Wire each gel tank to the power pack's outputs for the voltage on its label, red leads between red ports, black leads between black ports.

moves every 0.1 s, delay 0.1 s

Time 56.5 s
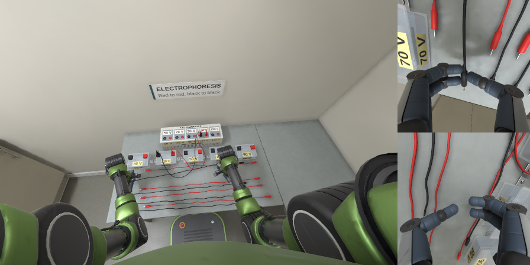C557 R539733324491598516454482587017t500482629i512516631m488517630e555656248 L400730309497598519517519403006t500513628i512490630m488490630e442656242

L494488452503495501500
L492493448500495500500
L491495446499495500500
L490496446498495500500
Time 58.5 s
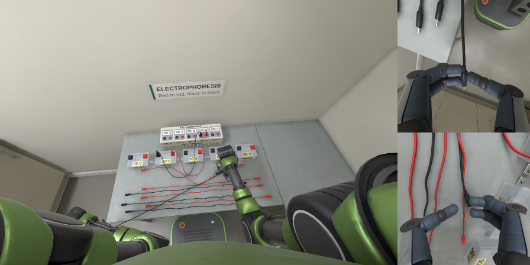C557 R539733324491598516454482587017t500482629i512516631m488517630e555656248 L384724245496599510537511408006t500513628i512490631m488490630e462655232

hold
hold
hold
R513498500500503500500t500491500i500509500m500508500 Lt500495497m500503499
R526497501501505500500t500483502i500517502m500517502
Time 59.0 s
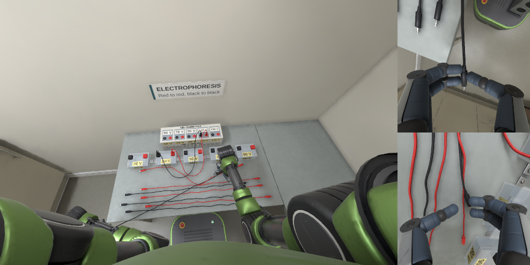C557 R539733324491598516454482587017t500482629i512517631m488517630e555656248 L384724245496600509537510408006t500513628i512490631m488490630e462655232

R538496502501508500500t500476513i500524513m500524513
R542495502501509500500t500474516i500527516m500527516
R544495502501509500500
R544495502501509500500t500489505
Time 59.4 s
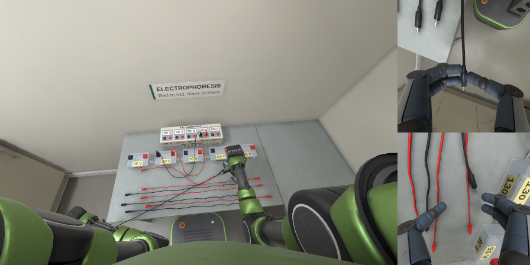C557 R551731325492598518462481590071t500456643i512544644m488544644e555656247 L384724245496600509537510408005t500512628i512490631m488489631e461655232

R544495502501509500500t500496501i500503501m500503501
R543494502501509500500
R539495502501508500500
R534496502501507500500
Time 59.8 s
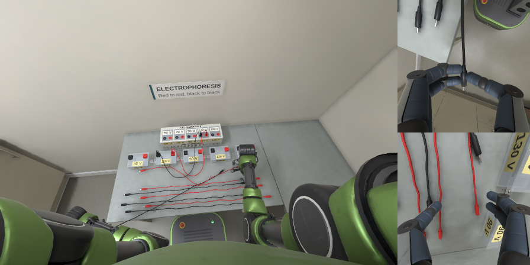C557 R566730326494598519472480594084t500449645i512550647m488550647e555656247 L384724245496600509537510408005t500512627i512490631m488489631e461655232

R522497501
R511498500500503499500
hold
hold
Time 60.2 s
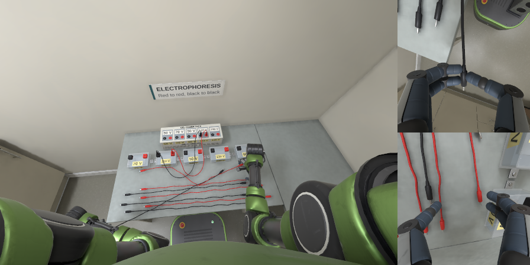C557 R573729327495598520477479595084t500449645i512550647m488550646e555656248 L384724245496600509537510408005t500512627i512490631m488489631e461655232

hold
hold
hold
R501506503497500500500t500499500i500501500m500501500
R501512507493500499500
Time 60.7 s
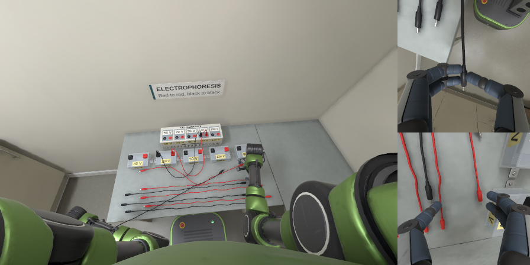C557 R573729327495598520477479595084t500449645i512550647m488550646e555656249 L384724245496600509537510408005t500512627i512490631m488489631e461655232

R501516508491500498500
R500515506491500498500
R501513503492500498500
R501510501493500498500
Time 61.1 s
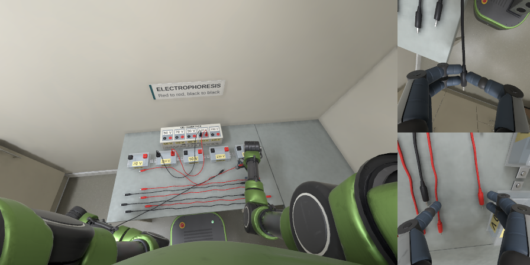C557 R573733329497599512477488596085t500448645i512551647m488550647e557656257 L384724245496600509537510408005t500512627i512490631m488489631e461655232

R500509500494500498500
R499508499495500498500
R500505500
R500503499498500500500
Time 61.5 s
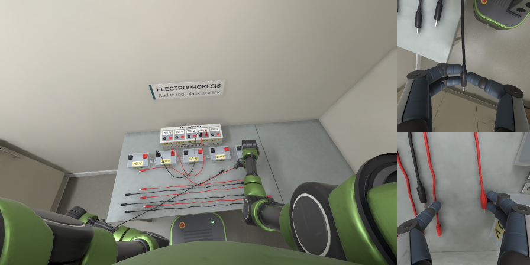C557 R573737329499600504476496597085t500448645i512551647m488551646e557655263 L384724245496600509537510408005t500512627i512490631m488489631e461655232

hold
Rt500505500i500496500
Rt500506500i500497500m500496500
Rt500508500i500495500m500494500
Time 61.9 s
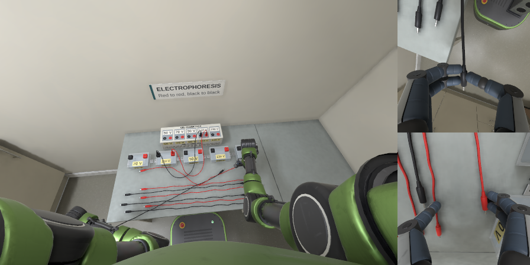C557 R574737329500600502476498597086t500448645i512550647m488552646e558655264 L384724245496600509537510408005t500512627i512490631m488489631e462655232

Rt500509500i500495500m500493500
Rt500510500i500494500m500493500
Rt500502501i500499500m500499500
Rt500503500i500499500m500499500 Lt500497499m500504498
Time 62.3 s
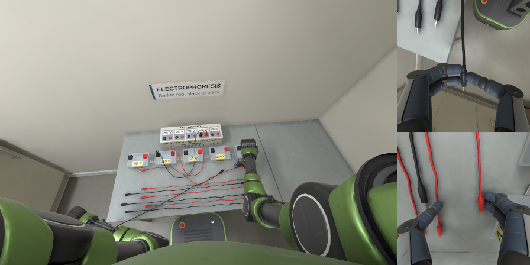C557 R573737329500600501476499597075t500453645i512545647m488546646e558655265 L384724245496600509537510408005t500512627i512490631m488489631e461655232

Rt500502501m500499500
Rt500504498i500498498m500497498
R501503499t500511500i500494500m500493500
R500504500t500505497i500497496m500496496
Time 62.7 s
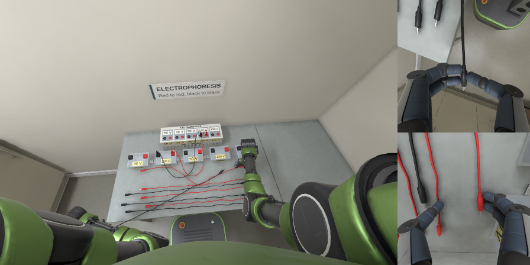C557 R574737329500600501476499597073t500453645i512543646m488544646e558655265 L384724245496600509537510408006t500512628i512490631m488489631e462655232

R500505500t500507500i500497500m500496500
R500506500t500516498i500491499m500491499
R500506500t500501500i500500495m500500495
R500507500t500506499i500499499m500499499
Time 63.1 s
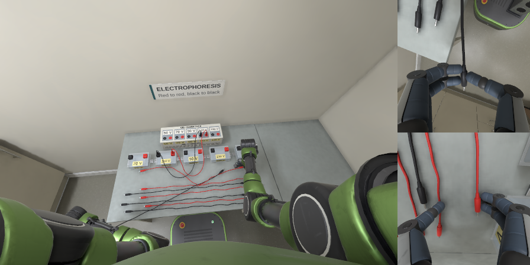C557 R574738329500600501476499597064t500457643i512538645m488538644e558655265 L384724245496600509537510408006t500512628i512490631m488489631e462655233

R500509502t500515497i500495498m500495498
R500510500t500520495i500490499m500490499
R500511501t500499500i500496489m500496489
R500511502i500496489m500496489
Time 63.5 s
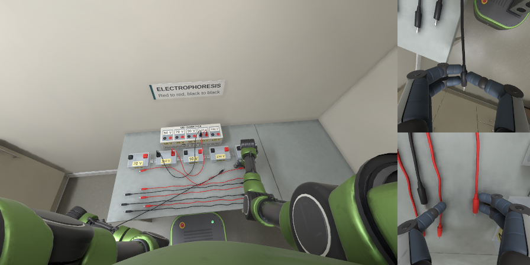C557 R574739329500600499476501597054t500461641i512532642m488532642e558654266 L384724245496600509537510408006t500512628i512490631m488489631e462655233

R500510503t500494503i500498491m500498491
Ri500494496m500494496
Ri500490499m500489499
Rt500506499i500497499m500497499
